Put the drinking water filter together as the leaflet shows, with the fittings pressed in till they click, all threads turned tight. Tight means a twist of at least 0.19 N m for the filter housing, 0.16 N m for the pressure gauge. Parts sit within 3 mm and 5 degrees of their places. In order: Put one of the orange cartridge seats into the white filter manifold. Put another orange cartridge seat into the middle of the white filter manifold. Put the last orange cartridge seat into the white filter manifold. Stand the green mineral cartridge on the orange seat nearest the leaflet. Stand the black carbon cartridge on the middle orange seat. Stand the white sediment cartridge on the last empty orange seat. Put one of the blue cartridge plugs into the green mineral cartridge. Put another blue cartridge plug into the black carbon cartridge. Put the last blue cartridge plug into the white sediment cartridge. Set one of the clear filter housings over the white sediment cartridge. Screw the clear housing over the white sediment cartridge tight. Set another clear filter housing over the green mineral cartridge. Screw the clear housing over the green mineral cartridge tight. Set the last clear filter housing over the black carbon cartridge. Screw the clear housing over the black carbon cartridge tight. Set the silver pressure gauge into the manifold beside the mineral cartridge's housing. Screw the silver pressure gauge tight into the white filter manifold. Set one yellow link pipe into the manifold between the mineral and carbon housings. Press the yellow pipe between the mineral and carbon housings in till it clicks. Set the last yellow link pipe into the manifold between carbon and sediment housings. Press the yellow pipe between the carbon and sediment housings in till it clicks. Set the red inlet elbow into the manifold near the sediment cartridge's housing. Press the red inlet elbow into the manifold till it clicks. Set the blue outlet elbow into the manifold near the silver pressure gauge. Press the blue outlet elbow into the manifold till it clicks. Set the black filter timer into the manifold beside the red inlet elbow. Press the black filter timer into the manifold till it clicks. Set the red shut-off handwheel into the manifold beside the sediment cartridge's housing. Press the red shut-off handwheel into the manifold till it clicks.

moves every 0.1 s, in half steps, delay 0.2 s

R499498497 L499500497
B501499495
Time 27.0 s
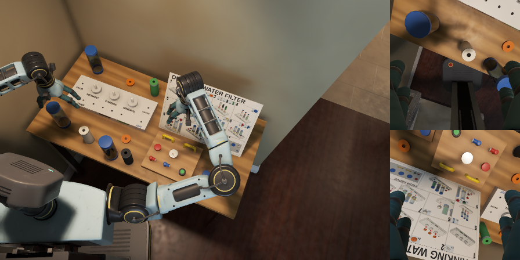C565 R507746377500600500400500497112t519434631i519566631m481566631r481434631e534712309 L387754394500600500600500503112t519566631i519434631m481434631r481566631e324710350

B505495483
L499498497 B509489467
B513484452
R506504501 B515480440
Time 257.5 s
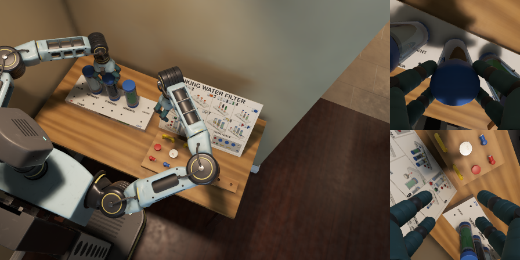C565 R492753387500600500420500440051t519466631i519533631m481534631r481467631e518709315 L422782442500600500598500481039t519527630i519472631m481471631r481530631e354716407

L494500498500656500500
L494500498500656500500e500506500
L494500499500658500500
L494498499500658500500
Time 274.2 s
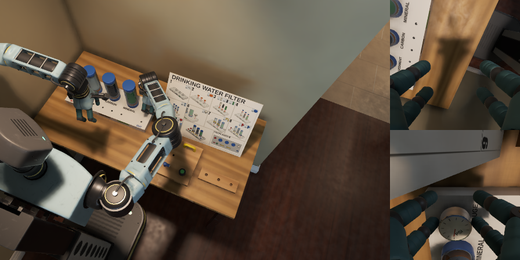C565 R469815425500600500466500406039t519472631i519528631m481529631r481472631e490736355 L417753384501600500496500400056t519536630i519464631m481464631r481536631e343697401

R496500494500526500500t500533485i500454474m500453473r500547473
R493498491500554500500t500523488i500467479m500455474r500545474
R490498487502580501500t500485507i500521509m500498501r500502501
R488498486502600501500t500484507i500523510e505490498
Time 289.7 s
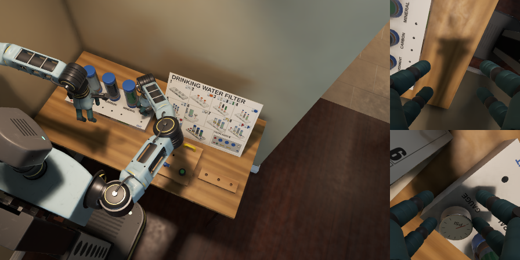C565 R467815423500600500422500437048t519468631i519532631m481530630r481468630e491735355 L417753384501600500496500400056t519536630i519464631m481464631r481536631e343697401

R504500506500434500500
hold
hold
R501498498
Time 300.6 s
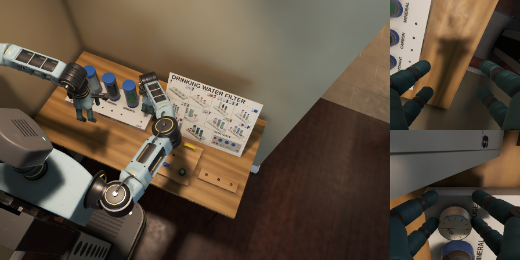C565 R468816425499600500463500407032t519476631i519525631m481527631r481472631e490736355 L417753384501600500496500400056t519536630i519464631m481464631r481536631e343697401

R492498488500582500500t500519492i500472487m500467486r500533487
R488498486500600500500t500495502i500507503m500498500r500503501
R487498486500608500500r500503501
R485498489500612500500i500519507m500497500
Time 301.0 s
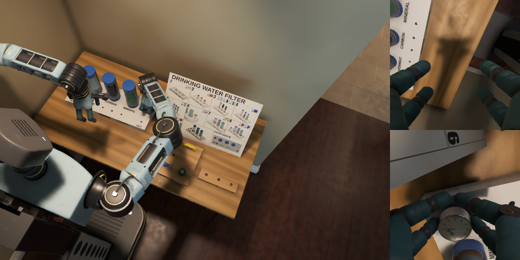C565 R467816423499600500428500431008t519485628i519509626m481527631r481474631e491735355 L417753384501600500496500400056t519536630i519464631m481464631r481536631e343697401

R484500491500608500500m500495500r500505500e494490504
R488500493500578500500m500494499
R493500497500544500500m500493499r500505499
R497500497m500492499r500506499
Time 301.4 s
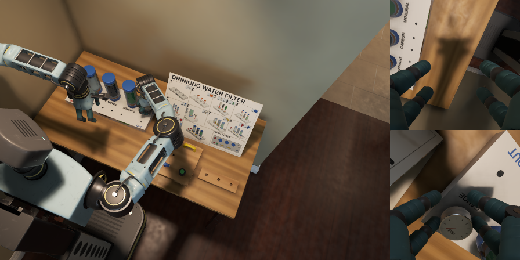C565 R465815422500600500403500478030t519477631i519523631m481528632r481474632e491733355 L417753384501600500496500400056t519536630i519464631m481464631r481536631e343697401

Rm500491498
Rm500490498r500506498
Rr500507498
Rt500491500i500509500m500499498r500498498
R501500498500498500500r500496499
R504500500500478500500t500493500m500500498r500496499
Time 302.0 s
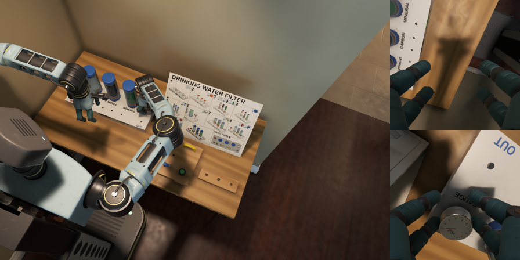C565 R465815422500600500402500482031t519476631i519524631m481527632r481474632e491733355 L417753384501600500496500400056t519536630i519464631m481464631r481536631e343697401

R508498501500442500500m500500499r500496500
R513498506500408500500m500501500r500497500
R515498506500388500500m500501500
R515498511500380500500
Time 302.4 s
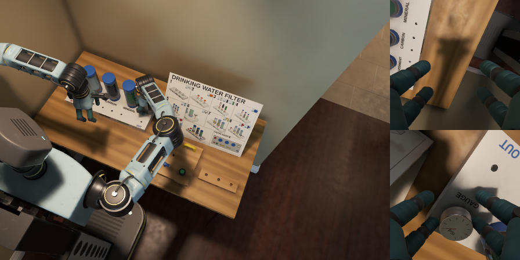C565 R466816422500600500409500458047t519468631i519532631m481529630r481469631e491734355 L417753384501600500496500400056t519536630i519464631m481464631r481536631e343697401

R512498514501378498500m500502501
R509500510501398498500m500502501
R504500506501434498500
Rm500501500
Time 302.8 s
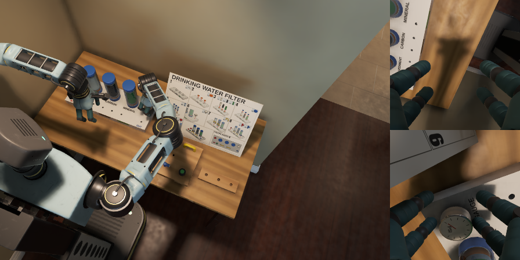C565 R468816424500600500447500415048t519468631i519532631m481531631r481469631e490735355 L418753384501600500496500400056t519536630i519464631m481464631r481536631e343697401

hold
hold
hold
Rt500505500i500495500m500495500r500504500
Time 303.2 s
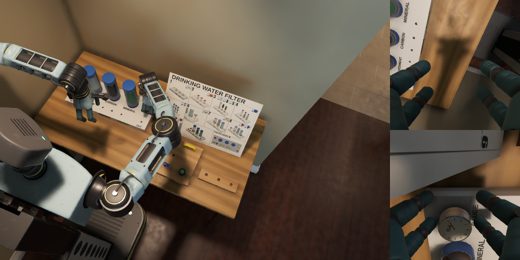C565 R468816425500600500466500406048t519468631i519532631m481532631r481469631e490736355 L417753384501600500496500400056t519536630i519464631m481464631r481536631e343697401

hold
Rt500505500m500495500r500504500
Rt500505500i500495500m500495500r500504500
R500498496500510500500i500495500r500504500
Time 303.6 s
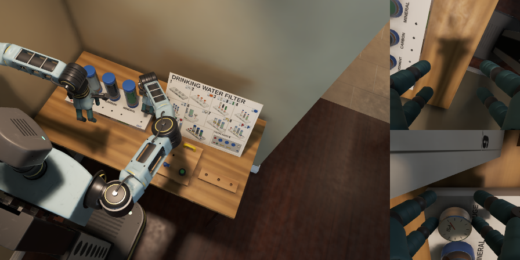C565 R468816425500600500466500406038t519473631i519528631m481528631r481472631e490736355 L417753384501600500496500400056t519536630i519464631m481464631r481536631e343697401

R498498495500524500500t500503499i500495499m500495499r500505499
R496498489500554500500t500510496i500484495m500482494r500517495
R492498488500582500500t500517494i500475490m500471489r500528490
R489498484502600501500r500528490
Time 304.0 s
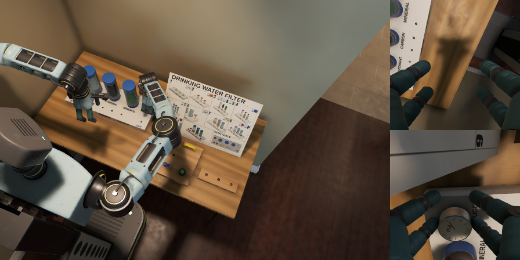C565 R468816424500600500455500411026t519478630i519521630m481526631r481473631e490735355 L417753384501600500496500400056t519536630i519464631m481464631r481536631e343697401

R487498486502608501500t500492503i500511504m500497500r500502501
R485498489502612501500r500502501
R484498491499608502500m500496500r500503501
R488498493499578502500m500494500r500504500
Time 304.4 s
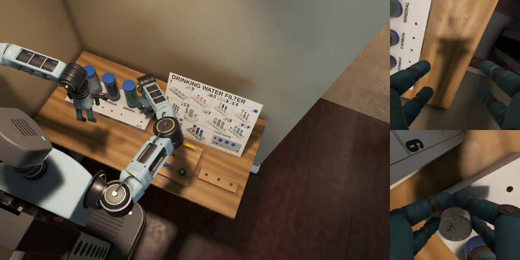C565 R466816422500600501414500449017t519481630i519515629m481527631r481474631e492734354 L417753384501600500496500400056t519536630i519464631m481464631r481536631e343697401

R493500497500544500500r500505500
Ri500501500m500492499r500505499
R499500497m500491498
Rm500490498r500506499
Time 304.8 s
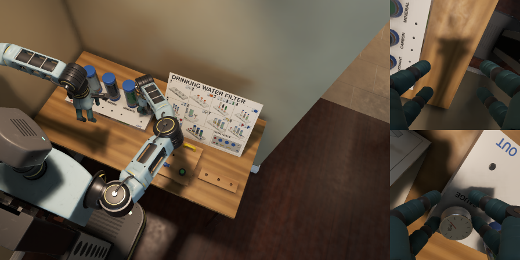C565 R465816422500600500402500481030t519477631i519523631m481528632r481474632e491734354 L417753384501600500496500400056t519536630i519464631m481464631r481536631e343697401

Rm500490498
Rm500489497r500507498
Rt500491500i500509500m500498498r500497498
Rm500499498r500496498
R504498500500478500500t500493500m500500498r500495498
R510498502500442500500m500500499r500496500
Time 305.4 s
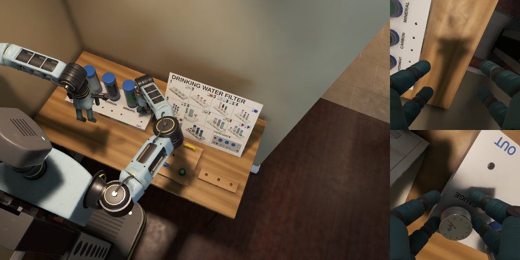C565 R465816422500600500402500481038t519472631i519527631m481528631r481473631e491734354 L417753384501600500496500400056t519536630i519464631m481464631r481536631e343697401

R513498506500408500500m500500499
R515498506500388500500m500501500
R513500510500380500500
R512498512500378500500m500502500
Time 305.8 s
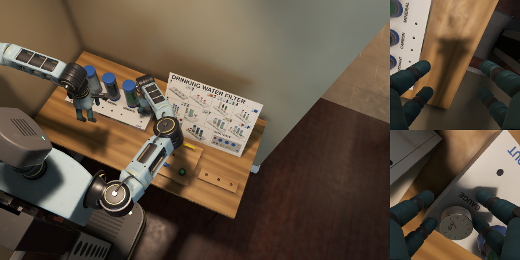C565 R467816423500600500417500444047t519468631i519532631m481529630r481468631e492735354 L417753384501600500496500400056t519536630i519464631m481464631r481536631e343697401

R509498510500398500500m500502501
R506498507500434500500m500502501
hold
hold
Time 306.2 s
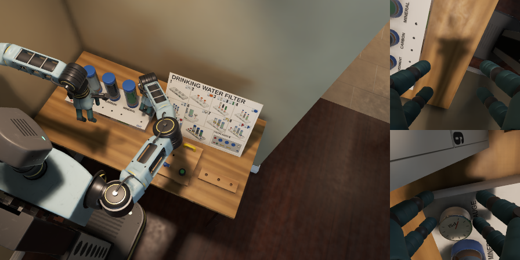C565 R468816425499600500458500409047t519468631i519532631m481531631r481468631e490736355 L418753384501600500496500400056t519536630i519464631m481464631r481536631e343697401

hold
hold
R499498497501500498500t500505500i500495500m500495500r500505500
hold
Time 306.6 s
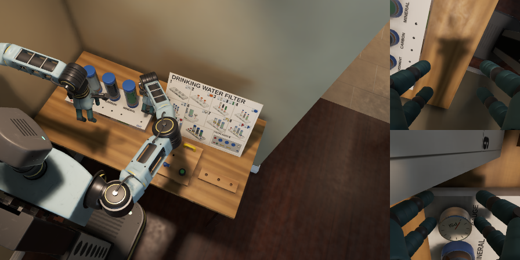C565 R469816425499600500466500406047t519468631i519532631m481532631r481468631e490736355 L417753384501600500496500400056t519536630i519464631m481464631r481536631e343697401

Rt500505500i500495500m500495500
Rt500505500i500495500m500495500r500504500
R497500497500510500500i500496500r500504500
R498500495500526500500t500507498i500488497m500487497r500512497e497494503
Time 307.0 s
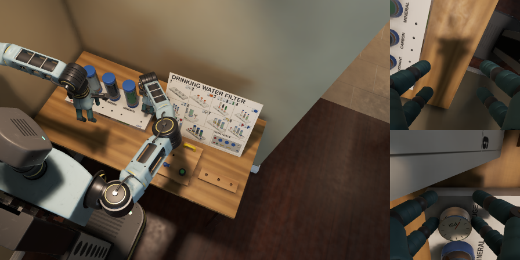C565 R469816425500600500466500406035t519475631i519526631m481527631r481472631e490736355 L417753384501600500496500400056t519536630i519464631m481464631r481536631e343697401

R496500489500554500500t500516495i500475491m500473490r500527491
R493498486500580500500t500520491i500469485m500465484r500534485
R488498486500600500500t500495502i500507503m500497500r500503501
R487498486500610500500i500518507
